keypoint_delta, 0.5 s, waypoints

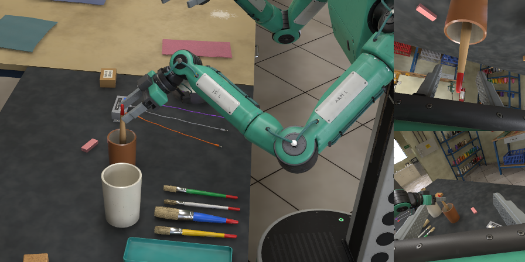R -18 823 1844, -70 14 -70, -67 23 71, 110. L -144 984 1475, -76 64 -14, 18 0 -98, 58. Camera 2038, 3 58 82, 100 -5 0

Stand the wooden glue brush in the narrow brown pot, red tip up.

R501500501500499499500499499 L510489502499500505501499496
